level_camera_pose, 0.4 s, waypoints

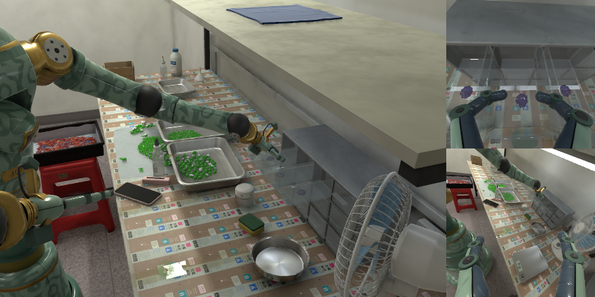R -205 332 464, 28 43 86, 94 -32 -15, 83, tips 0 -50 96, 0 49 97. L 167 555 996, 74 64 20, 26 0 -97, 29, tips 0 21 85, 0 -19 85. Camera 779, 0 47 88, 100 0 0
R449583366528543586594468485083t500500500i500500500 L542639499574564520526500403029t500500500i500500500

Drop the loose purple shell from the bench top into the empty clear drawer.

L540636499574564520526500403047t500511502i500487503
